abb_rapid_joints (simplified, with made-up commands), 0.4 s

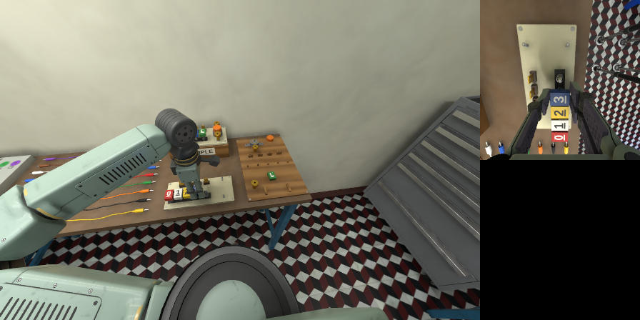R joints -85 98 75 133 74 95 38, 547 96 58, 0 0 -100, -100 -3 0, 33. Torso joints 595. Base. Head -7 47. Camera 235 -9 516, 68 -8 -73, -12 -99 0
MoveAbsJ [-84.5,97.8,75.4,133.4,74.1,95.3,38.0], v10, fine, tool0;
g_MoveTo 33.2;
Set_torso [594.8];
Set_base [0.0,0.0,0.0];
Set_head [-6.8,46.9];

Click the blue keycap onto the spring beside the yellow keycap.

MoveAbsJ [-84.5,96.8,77.8,133.8,76.4,94.2,38.0], v30, fine, tool0;
g_MoveTo 22.3;
Set_base [-0.1,0.2,0.0];
Set_head [-6.8,46.8];
